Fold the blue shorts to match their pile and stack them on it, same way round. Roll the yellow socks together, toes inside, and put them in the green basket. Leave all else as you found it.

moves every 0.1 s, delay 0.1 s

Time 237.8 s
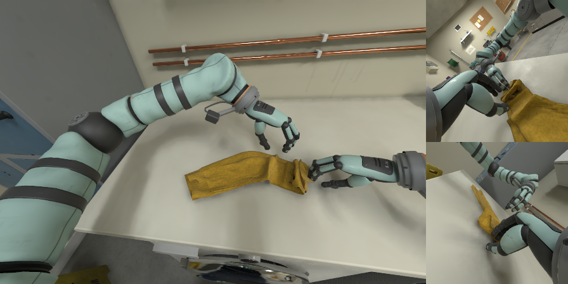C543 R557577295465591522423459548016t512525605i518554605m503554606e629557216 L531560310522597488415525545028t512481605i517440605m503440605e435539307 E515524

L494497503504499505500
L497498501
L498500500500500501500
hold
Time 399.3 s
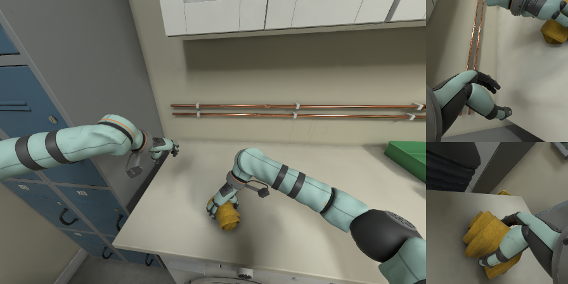C533 R506615319507600502406507467068t512499604i518580606m503579605e577577281 L456576345479590537421506439044t513489604i517432605m503432605e381540282 E515524

Rt500502500i500499500m500499500
Rt500513501i500492501m500495500
Rt500503500i500498500m500498500
Rt500509500i500496500m500497500
Rt501522497i500487499m500492499
Rt503537492i499476497m500486498
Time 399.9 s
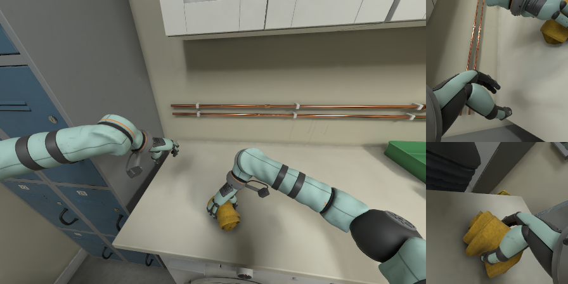C533 R505615319507600502406507467052t513510605i518573606m503575605e577577281 L456576345479590537421506439044t513489604i517432605m503432605e381540282 E515524

Rt503537489i499474496m500483498
Rt502523492i500481496m500484498
Rt501510496i500489497m500491499
Rt500496501i500498499m500500501
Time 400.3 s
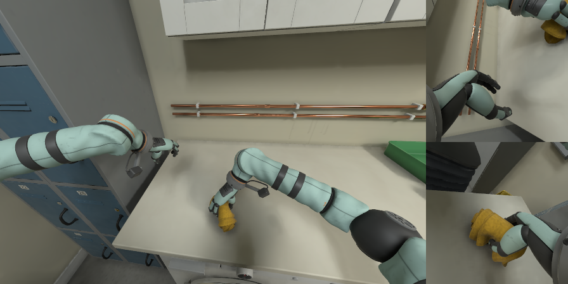C533 R505615319507600502406507467016t514531601i517559605m503560604e577577281 L456576345479590537421506439044t513489604i517432605m503432605e381540282 E515524

Rt498482503i500508500m500508501
Rt498479503i500511501m500509501
R500499499t498480502i501511501m500509501
Rt499485500m500504500
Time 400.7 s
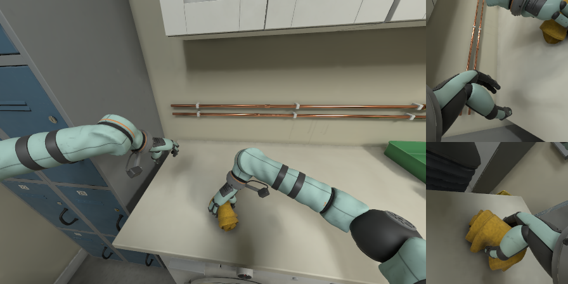C533 R505614319507600502406508467044t512512604i518569605m503569605e577576281 L456576345479590537421506439044t513489604i517432605m503432605e381540282 E515524

Rt500495500i500502500m500501500
Rt501503500
Rt501503500
Rt501517498i500490499m500495499
Rt502530494i500480497m500489498
